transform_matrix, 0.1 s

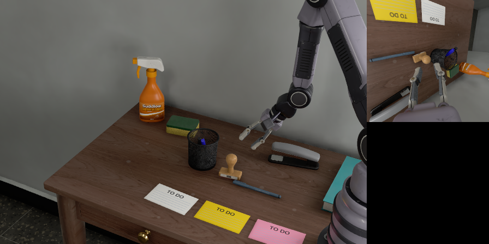R 361 133 147, 34 46 -82, 45 69 57, 29. Camera -758 697 972, 80 -27 -53, -31 -95 2
matrix: -0.829 0.447 0.336 0.361 0.559 0.693 0.455 0.133 -0.030 0.565 -0.824 0.147; gripper: 0.029

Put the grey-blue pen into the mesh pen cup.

matrix: -0.578 0.750 0.321 0.344 0.791 0.420 0.444 0.117 0.198 0.511 -0.836 0.139
